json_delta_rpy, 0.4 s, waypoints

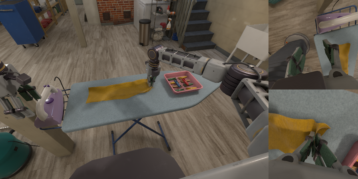R 677 -264 898, 0 4 -100, -5 -100 -4, 3. L 437 301 1110, 1 0 -100, 100 4 1, 70. Camera 105 -17 1447, 69 -15 -71, -22 -98 0

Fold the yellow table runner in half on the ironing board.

{"right": {"position": {"x": -0.5, "y": 2.5, "z": 20.7}, "rotation": {"roll": 0.2, "pitch": 0.6, "yaw": 0.4}}, "left": {"position": {"x": 0.0, "y": -0.3, "z": 0.6}, "rotation": {"roll": -0.1, "pitch": 0.0, "yaw": 0.3}}}
